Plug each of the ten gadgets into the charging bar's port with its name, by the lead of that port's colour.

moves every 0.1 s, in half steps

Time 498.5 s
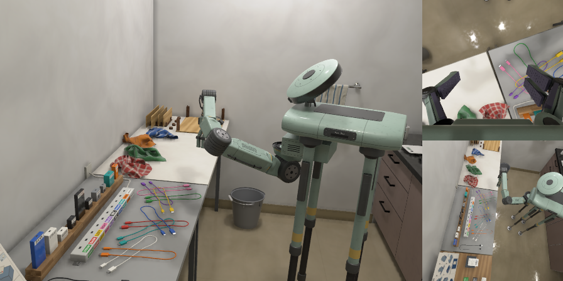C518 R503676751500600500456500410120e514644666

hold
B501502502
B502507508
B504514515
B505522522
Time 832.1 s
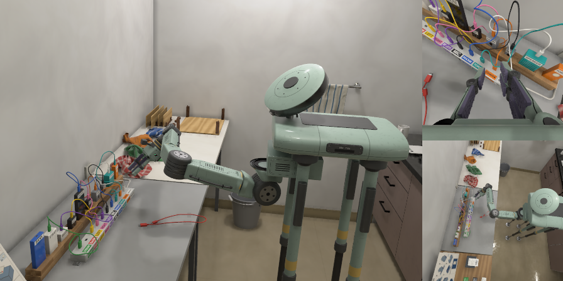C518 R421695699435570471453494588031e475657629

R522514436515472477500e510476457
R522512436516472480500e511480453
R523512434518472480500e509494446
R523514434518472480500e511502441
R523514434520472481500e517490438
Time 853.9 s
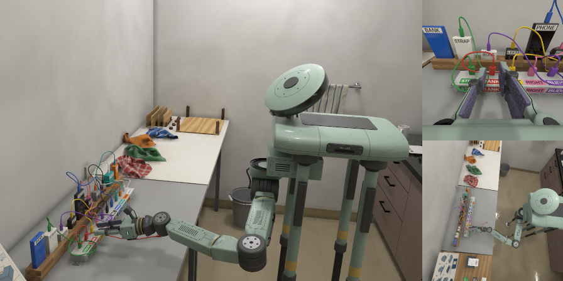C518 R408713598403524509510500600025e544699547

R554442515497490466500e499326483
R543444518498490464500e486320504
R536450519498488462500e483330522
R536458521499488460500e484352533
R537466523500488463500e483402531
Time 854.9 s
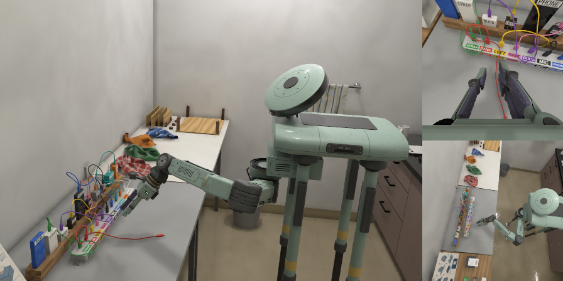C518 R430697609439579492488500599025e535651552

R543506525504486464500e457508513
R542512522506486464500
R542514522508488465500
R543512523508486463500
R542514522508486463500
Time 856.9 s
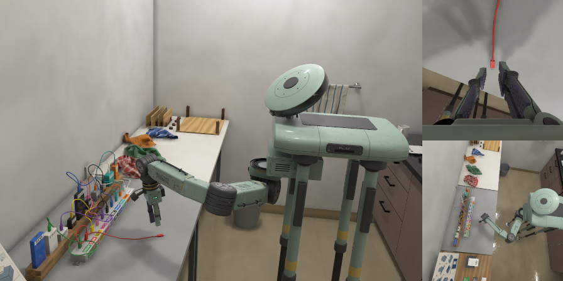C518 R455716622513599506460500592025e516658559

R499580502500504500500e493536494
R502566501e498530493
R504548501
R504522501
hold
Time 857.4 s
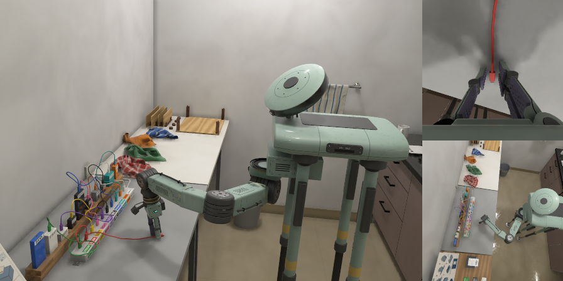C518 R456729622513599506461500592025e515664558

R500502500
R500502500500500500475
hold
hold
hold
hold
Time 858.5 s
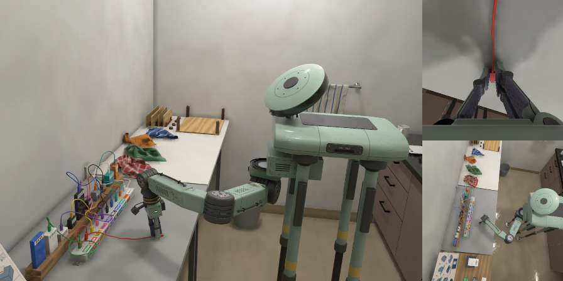C518 R456729622513599506461500592011e515665558

R500466500498500501500
R497432497495502505500e507458506
R486408490488502511500e507440512
R476404483483502516500e505434518
R463406475476504520500e504430524
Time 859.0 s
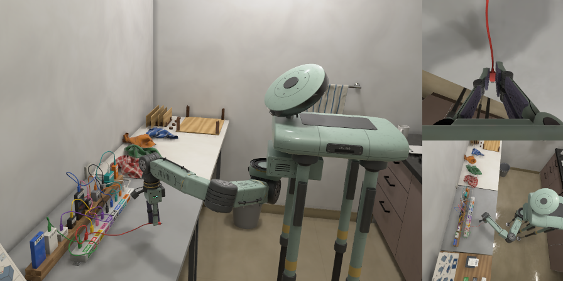C518 R453711620505600498462504592011e516653560

R456414471473506523500e503434528
R452420470472506525500e498460520
R453424466470506525500e494478515
R453428466471508523500e497472518
R453428468473510523500e503466518
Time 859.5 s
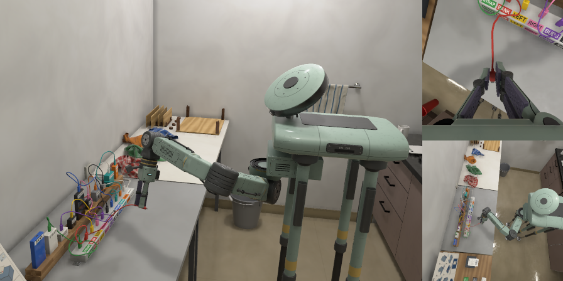C518 R441689612483595472465520592011e516642566

R453426468472510525500e497486510
R453428466472512525500e498490508
R450430463473512523500e505486505
R449432461475514524500e502500499
R444442457478516527500e505512489
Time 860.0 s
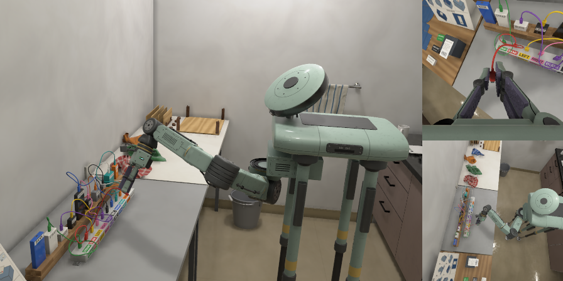C518 R429671603461581455469534589011e516638568

R435454450480518528500e508528477
R429468443486520529500e507546469
R422482436491522531500e514552465
R415492432495522532500
R414500430498522531500
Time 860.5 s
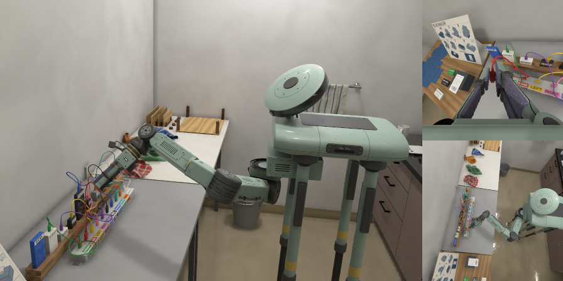C518 R410662588435561455475539589011e519649561

R412506429500522531500e515556469
R416508430500522529500e515548475
R415506432500522529500e507552481
R413508432503522532500e498564485
R420514438505520533500
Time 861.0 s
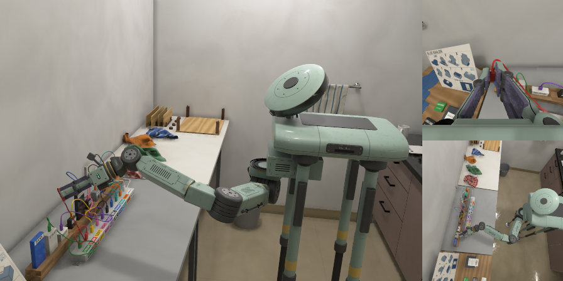C518 R386662570414541469483534593011e520663555

R428518440510520532500
R444528457515520529500
R456538471519520528500e501564496
R469548483523520527500e507546491
R481554493525518524500e511522491
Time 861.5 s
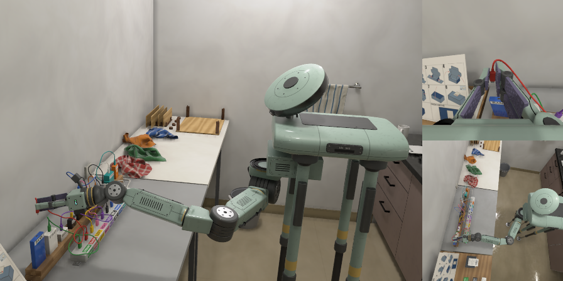C518 R370669558402518490493519598011e518678554

R487564501525520513500e509476496
R489572501524522505500
R495560496516520494500e485384525
R500542492506514487500e472370542
R504516493499508489500e480416534
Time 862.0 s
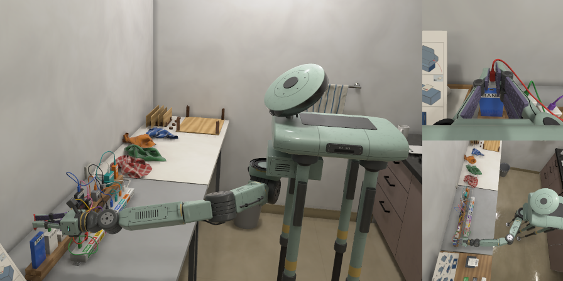C518 R367686557401513511511500599011e516660558

R503506497
hold
R499502502501500498500
hold
hold
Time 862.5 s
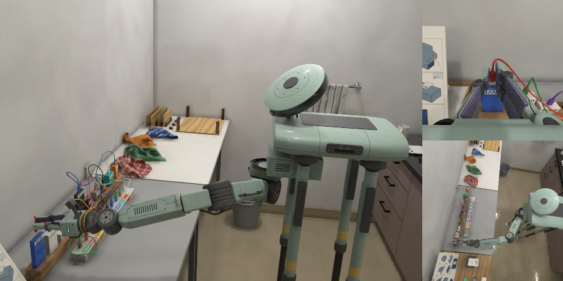C518 R367687556402516512513500599011e515655561

R498504501
R498508501
R498508501
R498508499
R500510500
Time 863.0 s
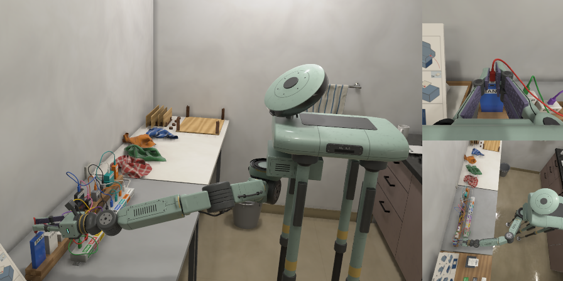C518 R367688557402516512512500599011e514657560

R500512500
R500512500
R500512500
R500514500
R500520500
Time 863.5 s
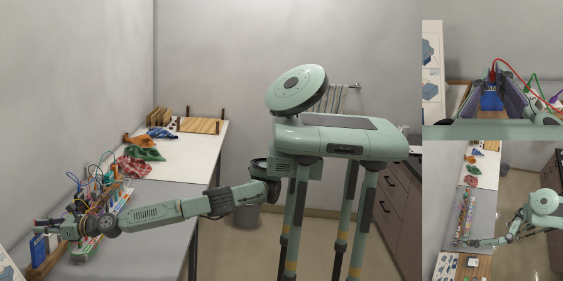C518 R367690557402515512512500599011e514660559

R500526500
R499530502
R498532501
R499534502
hold
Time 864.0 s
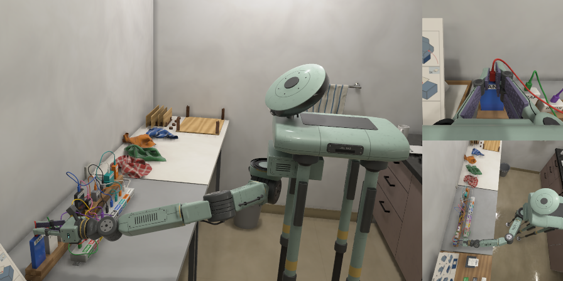C518 R367691557402513512512500599011e515664558

R498534501
hold
hold
R498516501
R498502501498500493514
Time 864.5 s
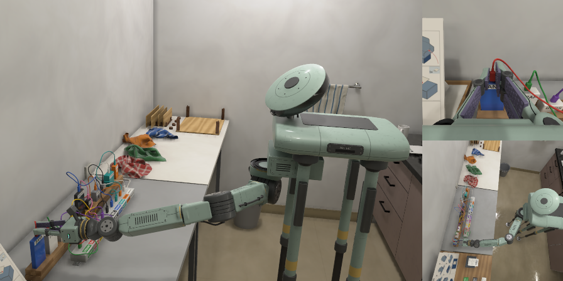C518 R367691556402513512513500599011e515664558

R498500501
R499496502
R501496502501500498500
hold
hold
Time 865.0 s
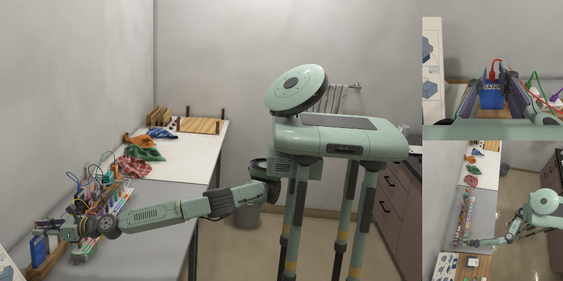C518 R367691557402516512512500599026e515661559

hold
hold
R530494496
R556488493
R546488490
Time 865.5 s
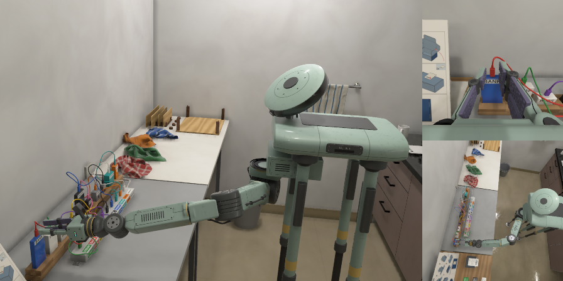C518 R374689556402516512512500599026e521661555

Re520506489
Re506518493
Re506522493
R502498499500500500500
Re501510496
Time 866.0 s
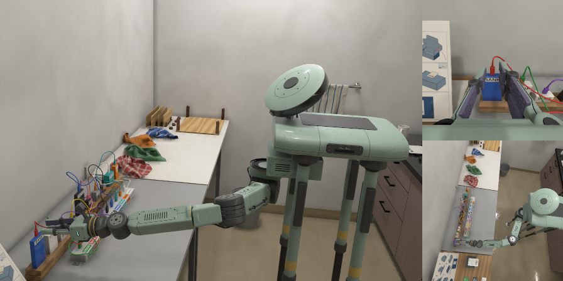C518 R375689556402516512512500599026e524664553

R500500500e504518495
Re501516496
hold
R500500500e499510498
Re503512497
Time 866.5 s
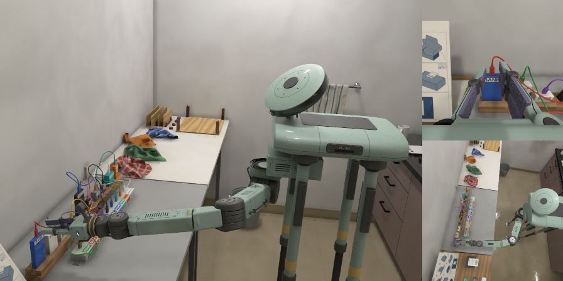C518 R375690556402516512513500599026e525667552

hold
Re501510498
hold
Re501510498
hold
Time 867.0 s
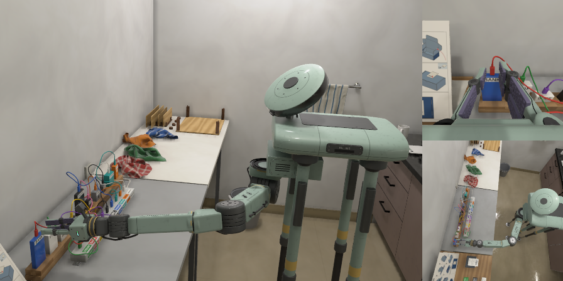C518 R375690556402516512513500599026e525669552

Re499514498
hold
Re499516498
Re503522497
hold
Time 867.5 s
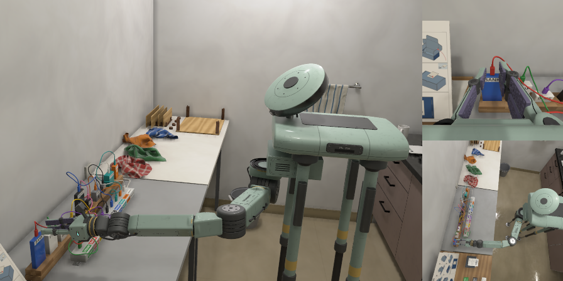C518 R375689556402516512512500599026e525673551

Re501522498
R506498500500500500529e505524495
R539484494500500494500e539476486
R577466491497500487500e570424480
R595456487497500482500e583406486
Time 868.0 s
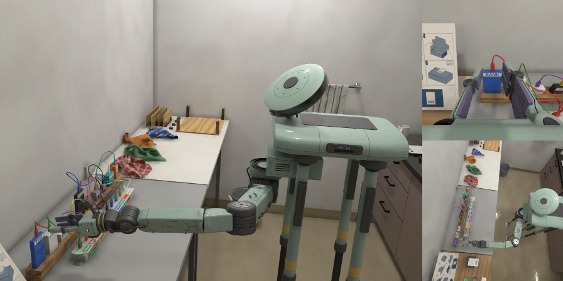C518 R386685554403522512512500599043e533668548

R594456489498500477500
R590458490497502474500
R588456490497502474500e572450502
R576462490498502479500e560466502
R558472494499500483500e543474504
